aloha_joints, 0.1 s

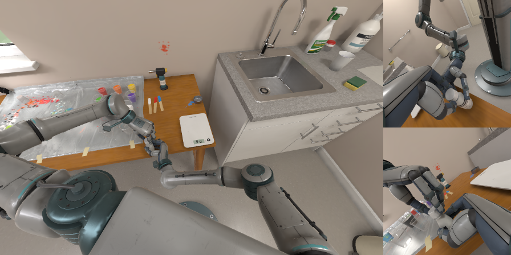R joints 56 -11 60 80 -53 68 -5, 340 349 814, 6 97 -23, 100 -7 -1, 27, tips 16 25 122, 20 66 123, 4 68 122, -12 67 119, -28 63 108. L joints 70 101 88 114 104 76 67, 345 347 860, 0 -1 -100, -4 100 -1, 22, tips 15 -25 122, 24 -65 123, 6 -59 123, -9 -32 78, -18 -32 70. Torso joints 811. Camera 115 25 1456, 52 21 -83, 37 -93 0
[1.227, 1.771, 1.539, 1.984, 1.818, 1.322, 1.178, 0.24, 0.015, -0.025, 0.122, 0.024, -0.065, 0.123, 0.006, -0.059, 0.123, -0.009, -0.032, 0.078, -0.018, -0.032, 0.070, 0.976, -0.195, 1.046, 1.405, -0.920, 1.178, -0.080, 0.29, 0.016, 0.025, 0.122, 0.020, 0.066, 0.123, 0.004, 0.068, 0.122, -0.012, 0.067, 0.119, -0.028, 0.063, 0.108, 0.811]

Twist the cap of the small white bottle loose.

[1.227, 1.768, 1.539, 1.979, 1.819, 1.324, 1.174, 0.07, 0.015, -0.031, 0.121, 0.024, -0.061, 0.122, 0.006, -0.058, 0.122, -0.009, -0.031, 0.077, -0.018, -0.032, 0.070, 0.971, -0.196, 1.042, 1.394, -0.917, 1.171, -0.072, 0.12, 0.018, 0.067, 0.100, 0.020, 0.040, 0.115, 0.005, 0.055, 0.118, -0.012, 0.061, 0.117, -0.028, 0.063, 0.108, 0.811]
